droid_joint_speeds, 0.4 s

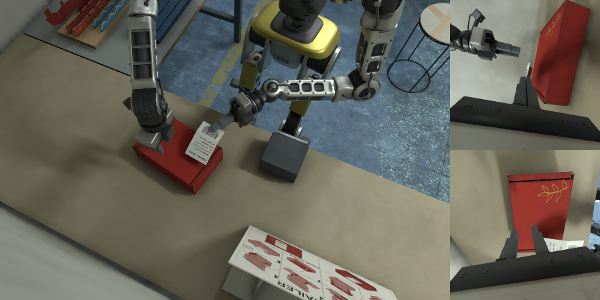R joints 95 11 -120 53 -68 70 -61, 576 -115 151, 0 0 -100, -99 -13 0, 28. L joints 3 16 -53 105 -62 -33 -16, 442 -26 126, 92 -39 -9, -8 4 -100, 0. Torso joints 461. Base. Camera 836 267 990, -36 -24 -90, -53 85 -1

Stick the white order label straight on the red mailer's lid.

[0.00, 0.00, 0.00, 0.00, 0.00, 0.00, 0.00, 0.75, 0.41, -0.45, -0.08, -0.57, 0.28, 0.01, -0.20, 1.00, 0.000, 0.000, 0.000, 0.000]
